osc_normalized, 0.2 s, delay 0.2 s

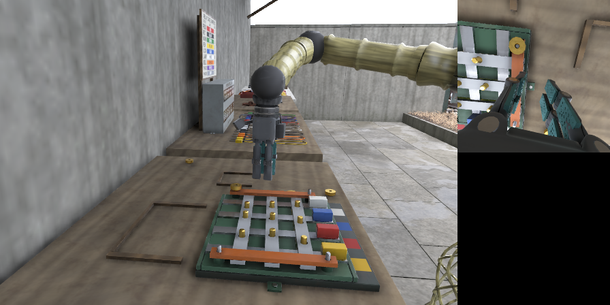R 699 -180 91, 1 0 -100, -43 -90 -1, 38. Base. Camera 907 664 373, -13 -96 -26, -99 13 1

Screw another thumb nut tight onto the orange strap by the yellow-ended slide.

[-0.154, -0.038, -0.014, -0.008, 0.007, 0.459, 0.32, 0.000, 0.000, 0.000]
